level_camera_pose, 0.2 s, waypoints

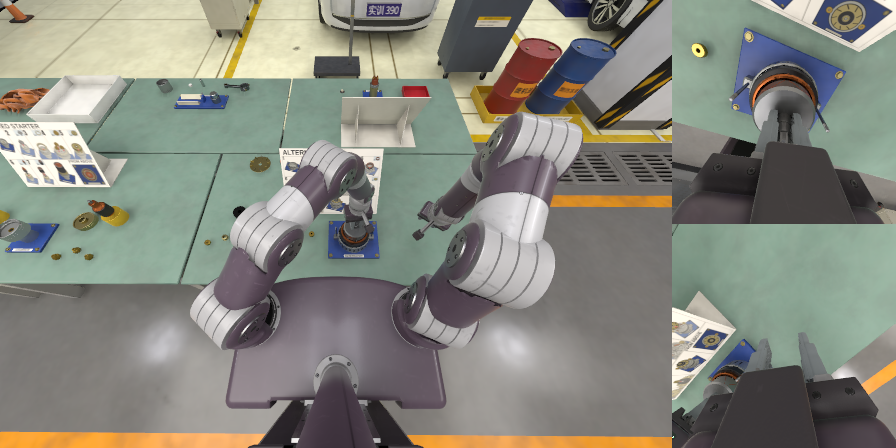R 326 698 386, 15 92 37, 81 10 -58, 41. L 76 776 407, 0 100 0, 99 0 17, 20. Base. Head 0 62. Camera 918, 0 88 47, 100 0 0
R582674346515592537581510442041 L519694352500600500599500517020 B500500500 E500500

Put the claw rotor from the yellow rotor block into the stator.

L519696351500600500599500517000
